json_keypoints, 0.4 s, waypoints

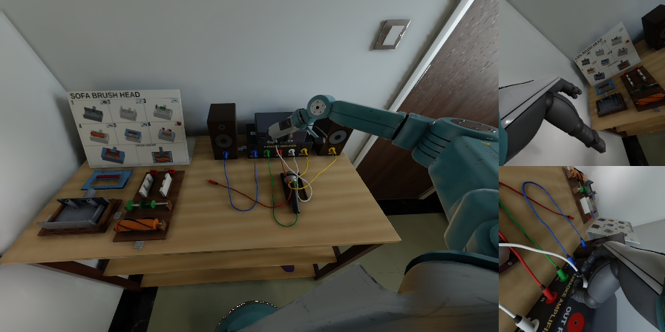R 596 -327 111, 40 -13 -91, 31 95 1, 7, tips 18 31 106, 18 62 108, 7 45 69. L 418 379 418, 0 0 -100, -100 0 0, 96, tips 15 12 123, 21 -106 124, 4 -106 125. Base. Head -23 47. Camera 162 -31 531, 63 -27 -73, -39 -92 0
{"right": {"points": [548.0, -311.7, 220.1, 592.2, -339.8, 111.3, 600.6, -314.1, 111.5], "thumb": [18.4, 31.3, 106.3], "index": [18.2, 62.0, 108.3], "middle": [6.5, 44.6, 69.1]}, "left": {"points": [417.8, 379.1, 538.2, 360.1, 379.1, 418.1, 476.1, 379.1, 418.4], "thumb": [15.2, 12.0, 123.1], "index": [21.2, -105.6, 124.2], "middle": [4.1, -106.2, 125.3]}, "base": [0.0, 0.0, 0.000], "head": [-0.405, 0.821]}

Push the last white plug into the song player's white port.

{"right": {"points": [534.8, -306.2, 218.3, 579.5, -334.3, 109.7, 588.0, -308.8, 109.9], "thumb": [18.7, 31.6, 106.4], "index": [17.9, 61.4, 108.3], "middle": [6.6, 44.0, 74.1]}, "left": {"points": [418.2, 379.4, 538.1, 360.2, 379.4, 418.1, 476.2, 379.4, 418.1]}, "base": [0.0, -0.1, 0.000], "head": [-0.402, 0.820]}
